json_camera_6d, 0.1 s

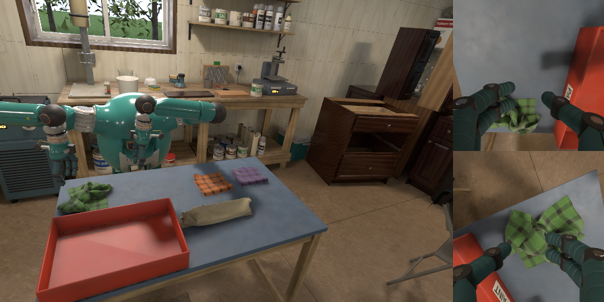R -580 94 904, -11 88 46, -7 -47 88, 43, tips 0 -31 146, 12 30 147, -12 29 146. L -341 47 974, -22 90 37, 42 43 -80, 33, tips 0 25 145, 12 -25 146, -12 -24 146. Base. Camera 689, 11 -88 -46
{"right": {"position": [-0.580, 0.094, 0.904], "rotation": [-0.991, -0.065, -0.116, -0.072, -0.466, 0.882], "gripper": 0.043, "thumb": [0.000, -0.031, 0.146], "index": [0.012, 0.030, 0.147], "middle": [-0.012, 0.029, 0.146]}, "left": {"position": [-0.341, 0.047, 0.974], "rotation": [0.879, 0.023, 0.476, 0.422, 0.427, -0.800], "gripper": 0.033, "thumb": [0.000, 0.025, 0.145], "index": [0.012, -0.025, 0.146], "middle": [-0.012, -0.024, 0.146]}, "base": [0.000, 0.000, 0.000]}

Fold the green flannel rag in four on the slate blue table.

{"right": {"position": [-0.583, 0.102, 0.900], "rotation": [-0.994, -0.098, -0.054, -0.003, -0.461, 0.887], "gripper": 0.043, "thumb": [0.000, -0.031, 0.146], "index": [0.012, 0.029, 0.147], "middle": [-0.012, 0.029, 0.146]}, "left": {"position": [-0.375, 0.061, 0.966], "rotation": [0.885, 0.001, 0.466, 0.420, 0.432, -0.798], "gripper": 0.027, "thumb": [0.000, 0.021, 0.144], "index": [0.012, -0.022, 0.145], "middle": [-0.012, -0.020, 0.145]}, "base": [0.000, 0.000, 0.000]}
